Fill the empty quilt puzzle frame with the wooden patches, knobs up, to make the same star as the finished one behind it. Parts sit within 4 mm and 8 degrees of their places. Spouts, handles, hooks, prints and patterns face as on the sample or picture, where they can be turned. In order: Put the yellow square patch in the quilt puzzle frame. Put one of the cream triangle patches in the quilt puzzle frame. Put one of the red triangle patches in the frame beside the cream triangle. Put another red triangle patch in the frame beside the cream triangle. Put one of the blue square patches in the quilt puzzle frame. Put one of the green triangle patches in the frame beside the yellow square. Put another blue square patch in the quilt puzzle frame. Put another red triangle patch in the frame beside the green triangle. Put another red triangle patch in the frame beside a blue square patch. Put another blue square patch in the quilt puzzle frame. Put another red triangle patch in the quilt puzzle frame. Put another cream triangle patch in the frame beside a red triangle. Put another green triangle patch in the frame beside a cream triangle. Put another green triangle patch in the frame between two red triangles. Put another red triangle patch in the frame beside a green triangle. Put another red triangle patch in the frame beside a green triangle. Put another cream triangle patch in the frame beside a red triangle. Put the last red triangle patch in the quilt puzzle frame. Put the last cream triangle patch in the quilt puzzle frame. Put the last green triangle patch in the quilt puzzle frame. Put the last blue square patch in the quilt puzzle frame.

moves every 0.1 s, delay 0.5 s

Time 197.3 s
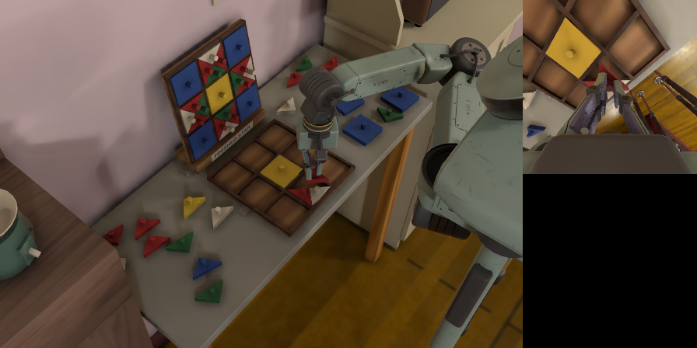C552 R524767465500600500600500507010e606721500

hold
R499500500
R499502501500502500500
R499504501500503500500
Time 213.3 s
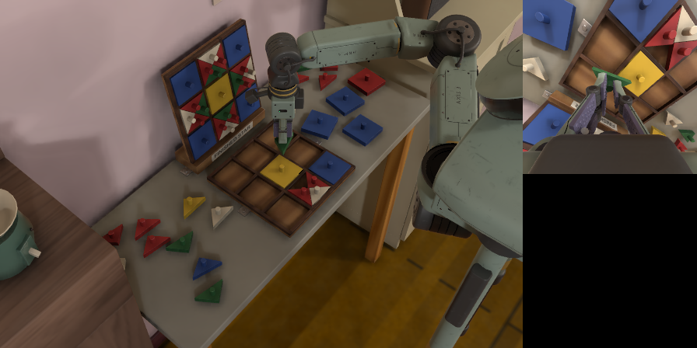C552 R500765488501600500485500401010e589703498

hold
R500500500
hold
hold
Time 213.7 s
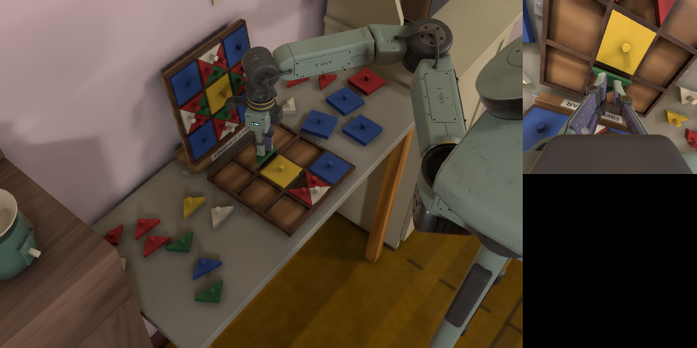C552 R493771485500600500470500405010e582708500

hold
R500501500500501500500
R500502501500503500500
R500503501500503500500
R500504500500502500500
R500505500
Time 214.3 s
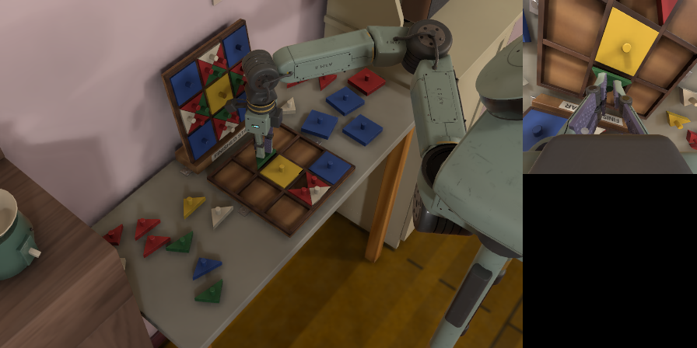C552 R493771485500600500470500405010e582708500

R500505500
R500504500
R500504499
R501503499
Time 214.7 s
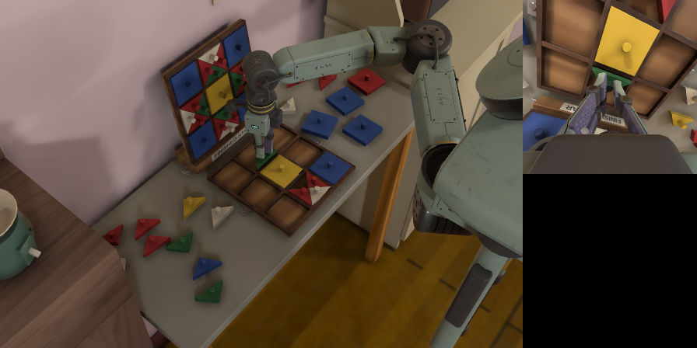C552 R493773485500600500467500406010e582708500

hold
hold
hold
R500501500500500500510
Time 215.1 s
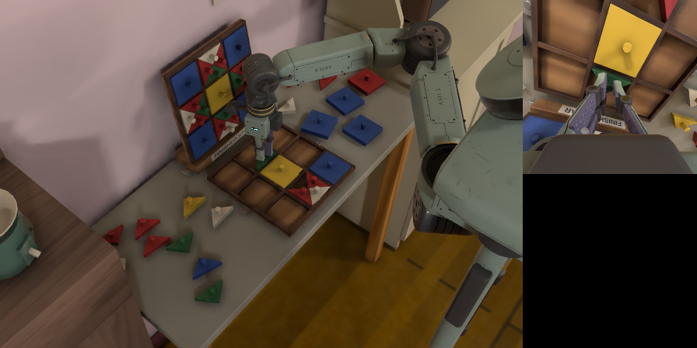C552 R493775485500600500467500406010e582709501

R500501500500500500508
hold
hold
hold
hold
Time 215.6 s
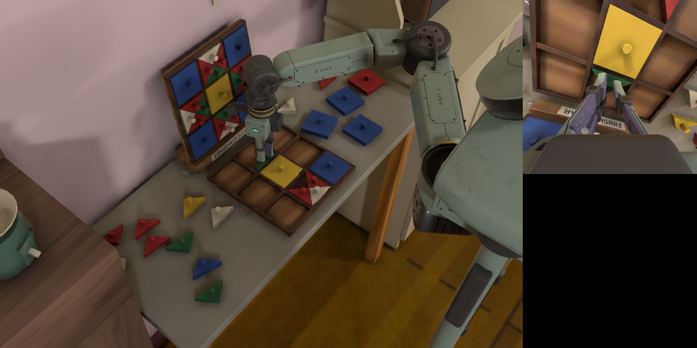C552 R493775485500600500467500406010e582709501

hold
hold
R500495500
R500491500
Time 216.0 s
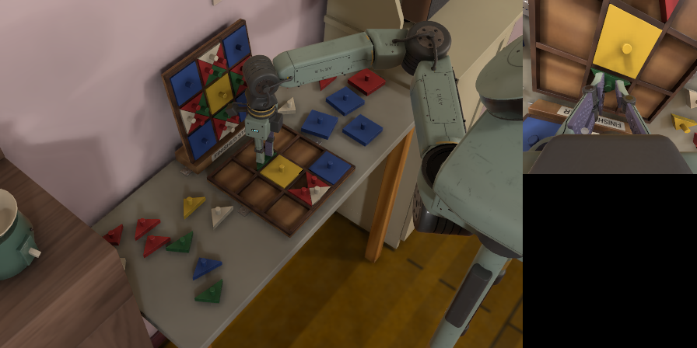C552 R493775485500600500467500406018e582709501

R501485501
R503484503500500500512
R511488511
R520495521500499500500
R532499532
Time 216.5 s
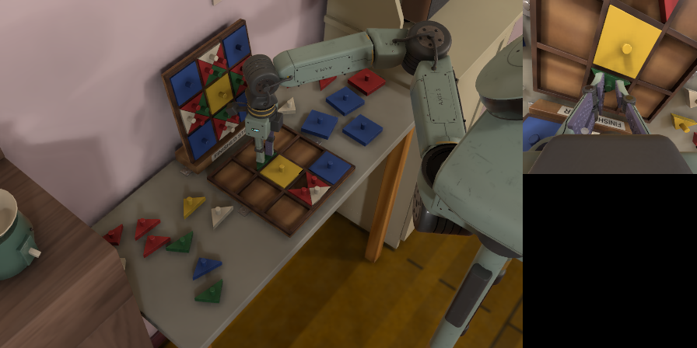C552 R493773485500600500467500406018e582708500

R542500541500498500500
R548500546
R549500547500498500500
R550500548500498499500
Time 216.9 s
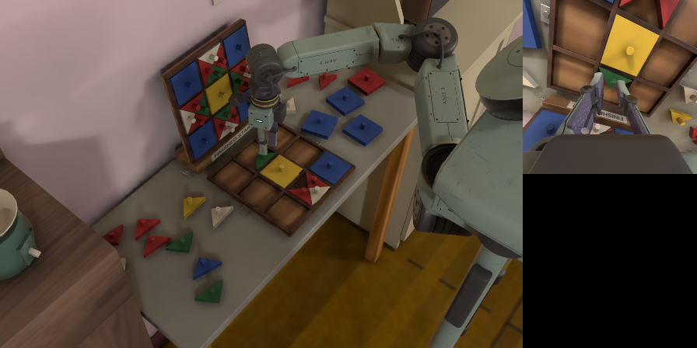C552 R498769489500600500467500406029e587707500

R550500548500498499500
R548500547500498499500
R549500547500498500500
R546500544501498500500
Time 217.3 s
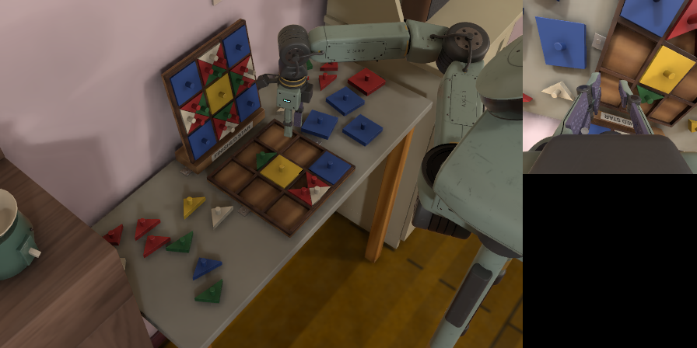C552 R516769507500600500469500405030e606709497

R539501537501498499500
R526503526
R515505516
R506506507
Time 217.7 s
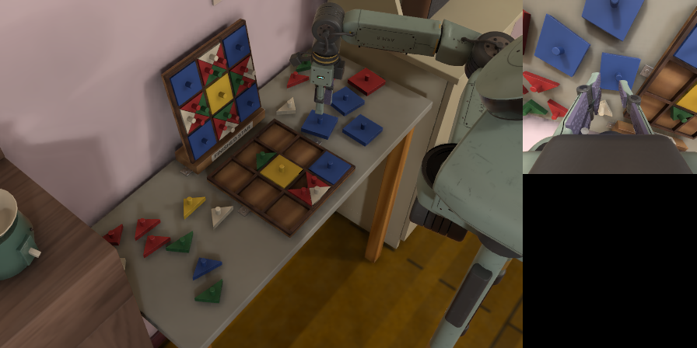C552 R537768527500600499472499404030e620712493

R502505502
R500503500
hold
hold
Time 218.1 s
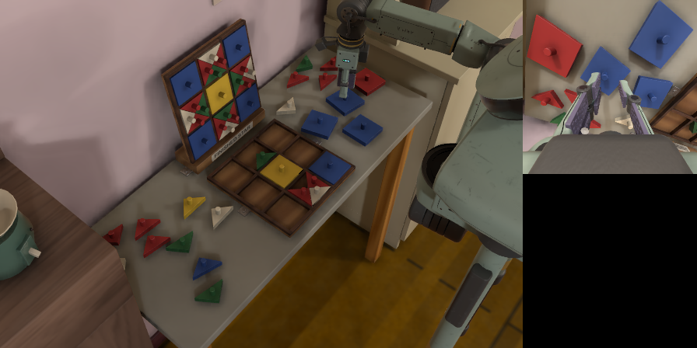C552 R549770538501600499474500403030e625714491

R500507500
R500514500
R500516500
R500511500500500501470
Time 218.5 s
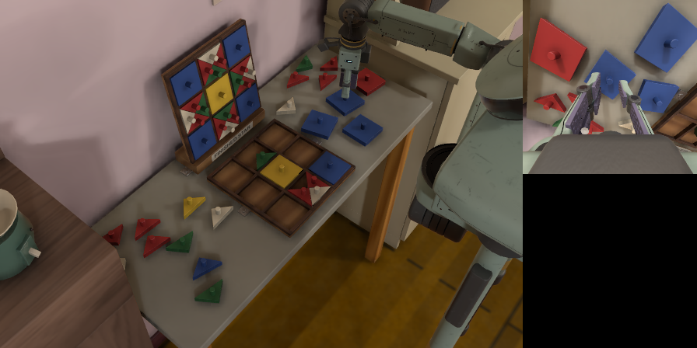C552 R549771539501600500474500403030e625715491

R500506500
hold
hold
hold
hold
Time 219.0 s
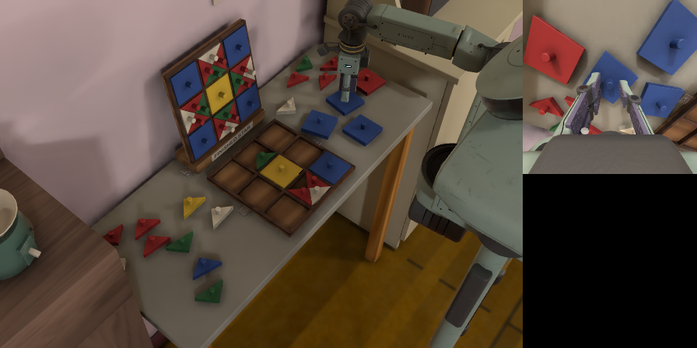C552 R549776539501600500474500403030e626717491

hold
hold
R500499500
R500495500
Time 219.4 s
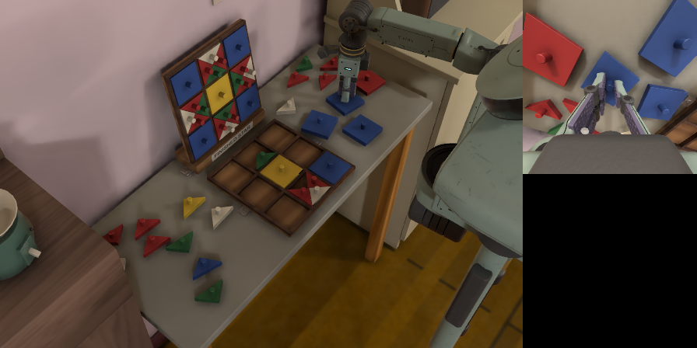C552 R549777539500600500474500403011e626718491

R499490499
R496479497500499500500
R490471492
R477474483500497499500
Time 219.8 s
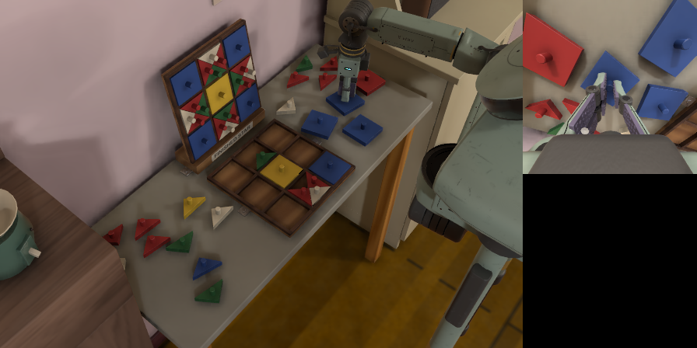C552 R549777539500600500474500403010e626718491

R463485473500496499500
R451494465499494500500
R445497460499493500500
R445499458500493500500e463499514
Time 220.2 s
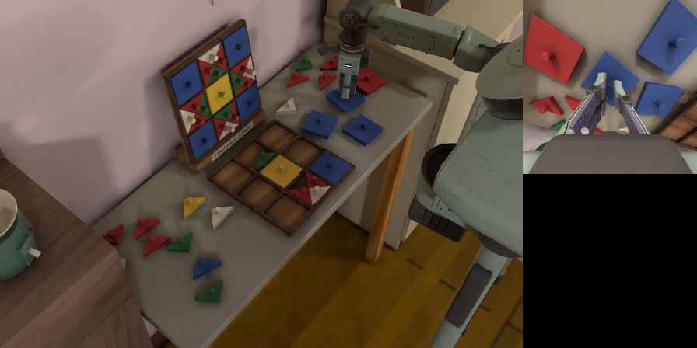C552 R548771538500600500475500403010e625714491

R444500458500494501500
R448501461500494501500
R453502465499494501500
R466508475500496500500
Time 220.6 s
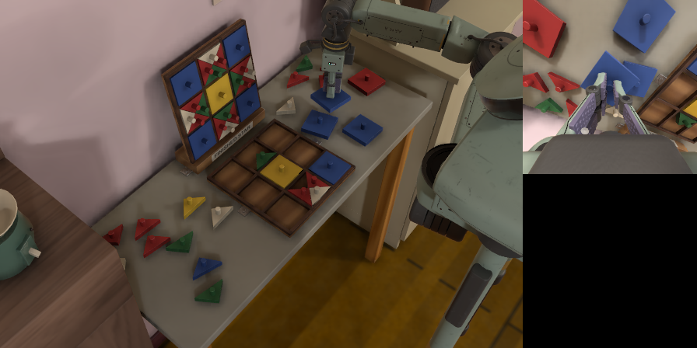C552 R532765527501600500481500402010e614710495

R480514485500498500500
R491516494
R497513498
R500507500
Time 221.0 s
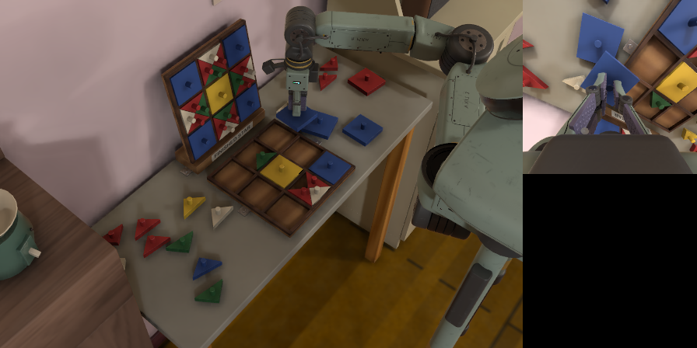C552 R510765510501600500490500400010e597709499

hold
hold
hold
hold
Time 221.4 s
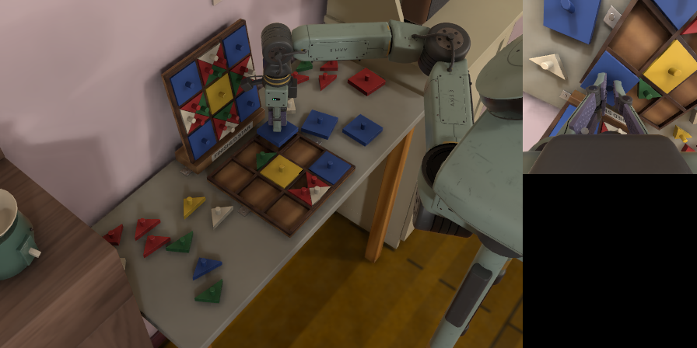C552 R502771504501600500493500400010e592711501

R500501501500498500500
R500502501500496501500
R500504501
R500504500500499500500
R500504500
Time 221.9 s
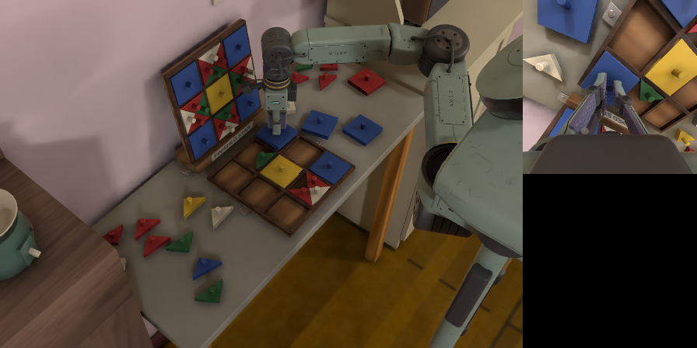C552 R502772504501600500493500400010e592712501

R500505500
R500505500
R500504500
R500502500
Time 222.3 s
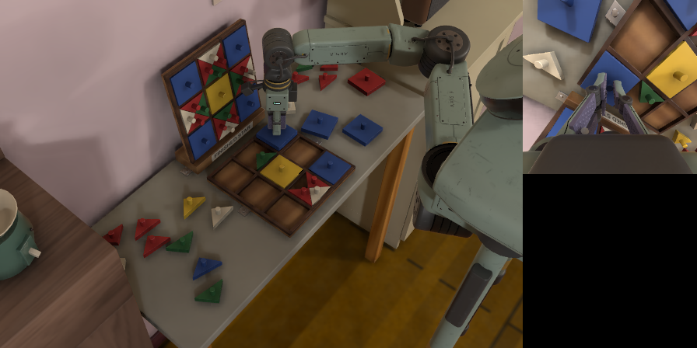C552 R502773505500600500497500400010e593713501

hold
hold
R500500500500500500510
R500500500500500500508
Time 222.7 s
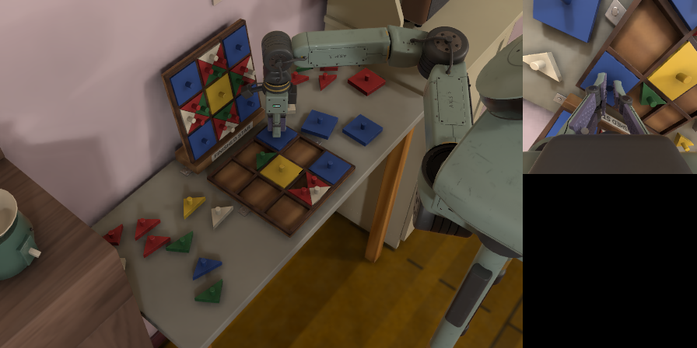C552 R502775505500600500497500400010e593714501

hold
hold
hold
hold
R500496500
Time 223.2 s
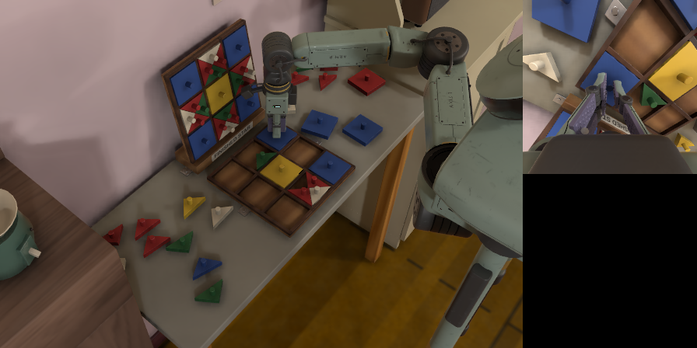C552 R502775505500600500497500400014e593714501

R500491500
R501485501
R504484504500500500512
R511488512
R520495522500501500500
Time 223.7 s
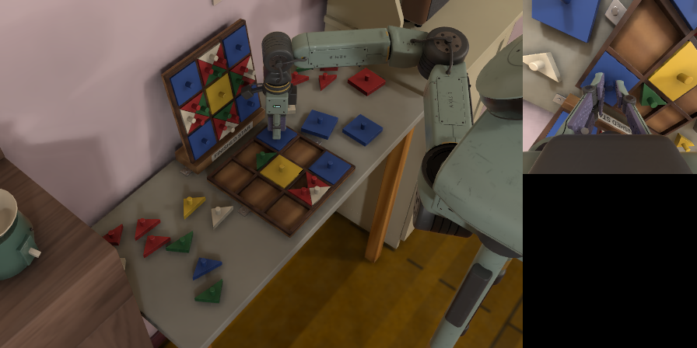C552 R502775505500600500497500400019e593713501

R530499536
R537500546500501500500
R541500554500502500500
R539500557
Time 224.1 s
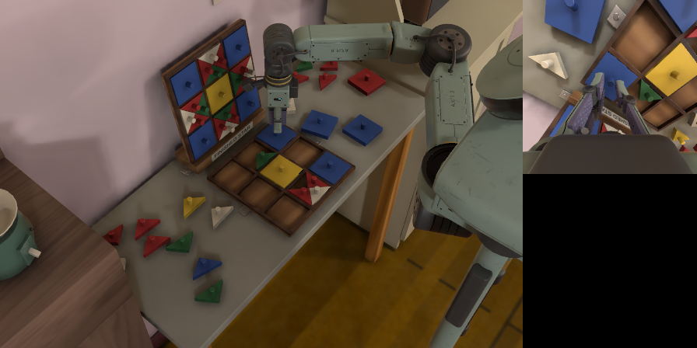C552 R504769507500600500497500400024e595711500

R535500559500501499500
R532501561500501499500
R528501558501502500500
R524501555
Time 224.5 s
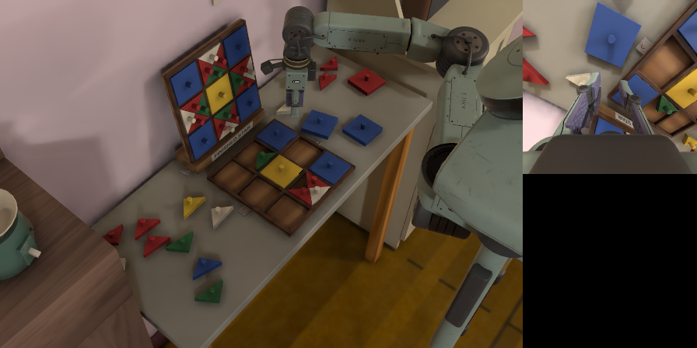C552 R518768524500600500495500400031e605713498

R516501539
R508504524
R503506511
R500506503
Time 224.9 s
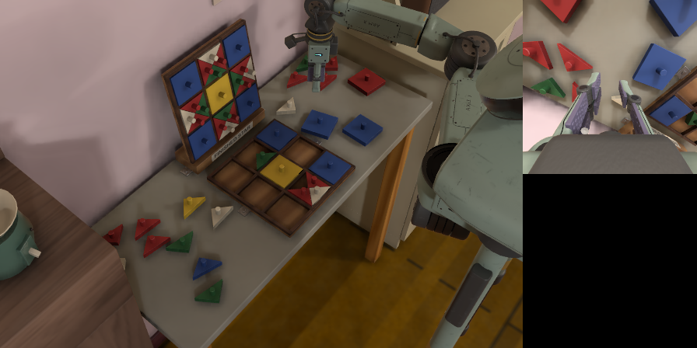C552 R532769548500600499493499400031e607715499

R499504500
hold
hold
hold
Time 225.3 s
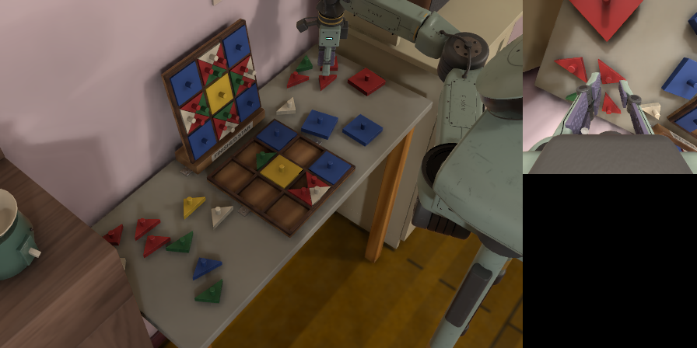C552 R537770560500600499492499400031e604717500

R500506500
R501513499
R501515499
R500511499500500500470
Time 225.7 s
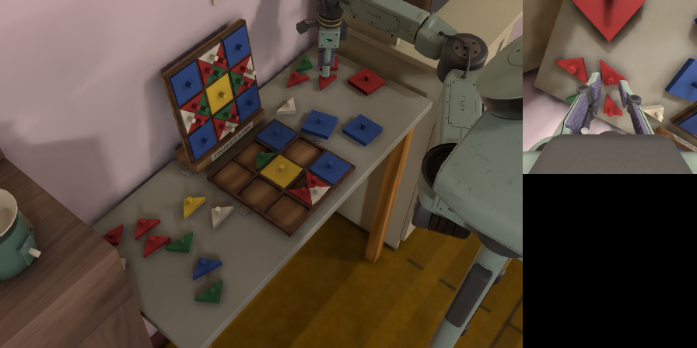C552 R537771560500600500492500400031e604717500

R500507500
R500503500
hold
hold
hold
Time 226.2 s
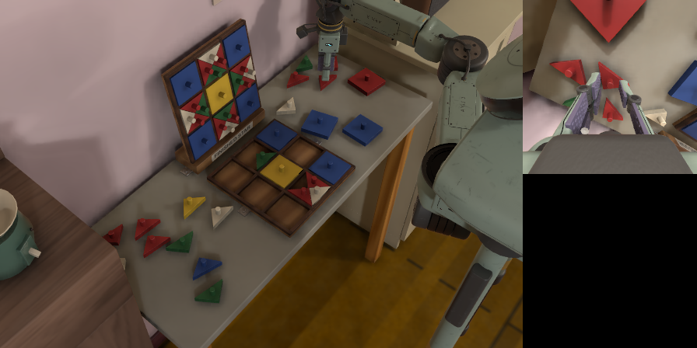C552 R537776560500600500492500400031e605719500

hold
hold
R500499500
R500495500
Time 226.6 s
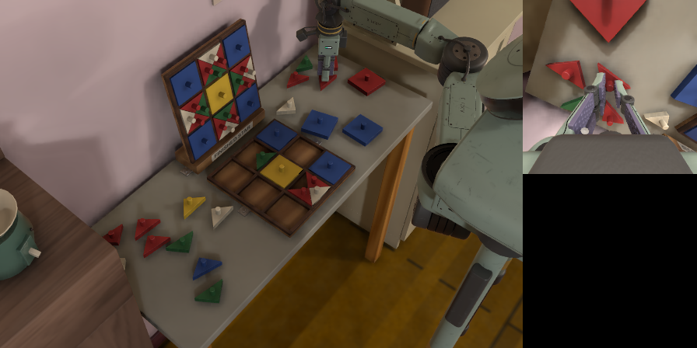C552 R537777560500600500492500400011e605720500

R499489499
R496478494500497500500
R491471487500491500500
R481475471500480499500
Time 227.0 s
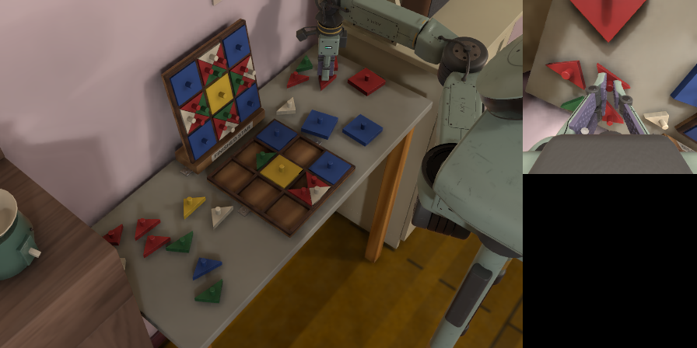C552 R537777560500600500492500400010e605720500

R471485456500470499500
R464494445500463500500
R461499440499459500500
R459501436499457500500
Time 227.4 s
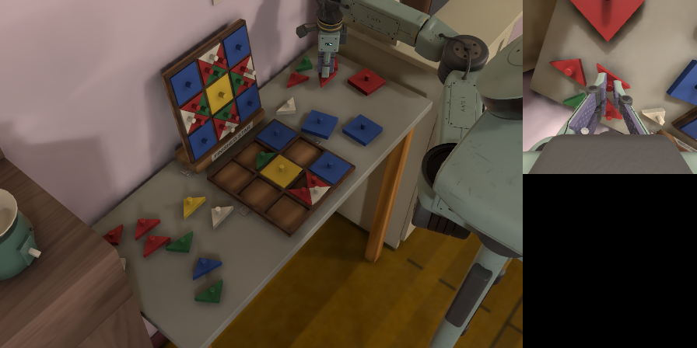C552 R536771558500600500495500400010e604716499

R458501436499457500500
R459500438499457500500
R459500438499457500500
R461500441499460500500
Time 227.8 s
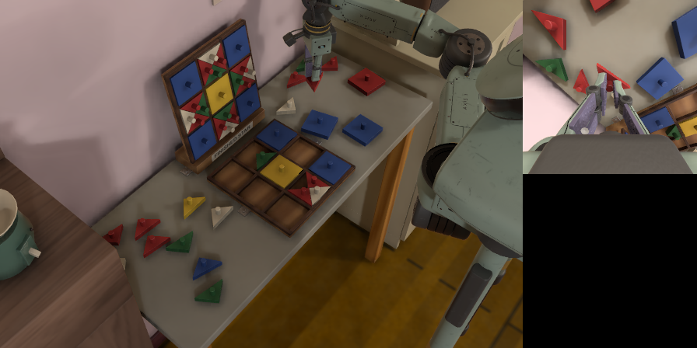C552 R524765540501600501537501407010e604713499

R463501444499463500500
R473506459499472500500
R484512475500482500500
R493514489499492500500
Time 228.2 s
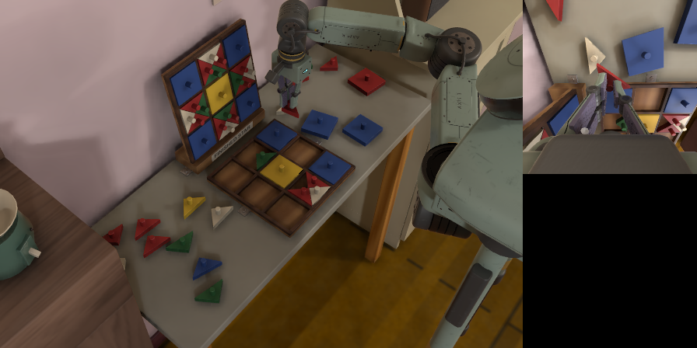C552 R507765514501600501584500446010e594714501

R497513496
R499508500500500501500
hold
hold
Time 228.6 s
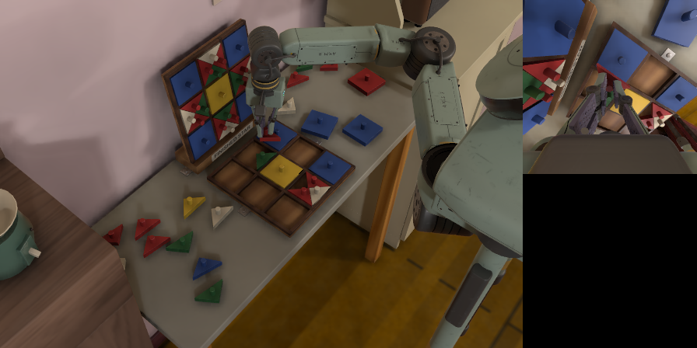C552 R494766495501600501599500490010e583715502

hold
hold
R501501501500501500500
R502502502500502500500
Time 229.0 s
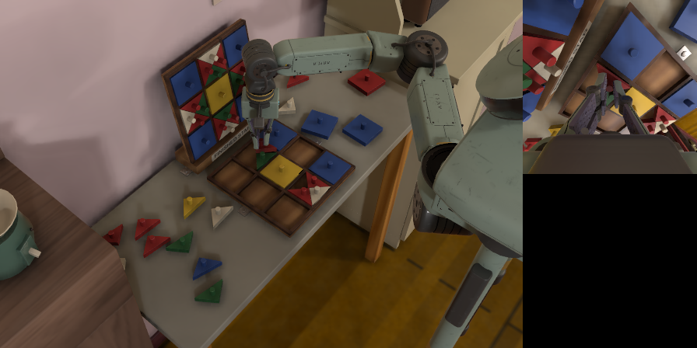C552 R493771493500600501600500494010e583717502

R501503502500502500500
R500503501
R499503499
R498502498
R499502498
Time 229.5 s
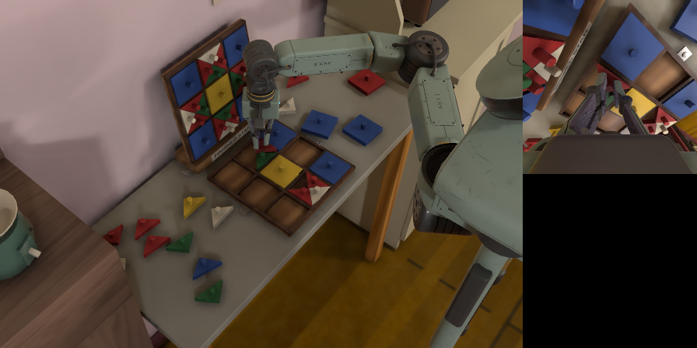C552 R493771493500600501600500493010e583717502

R500503499e499506501
R500505500e499506501
R500505500
R500505500
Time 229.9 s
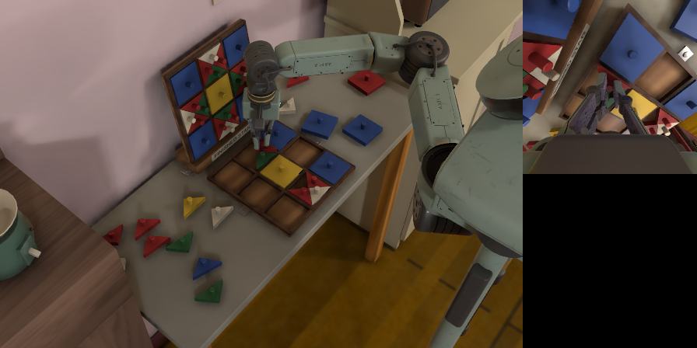C552 R493772493500600501600500492010e583718503

R501504500
hold
R500501501
hold
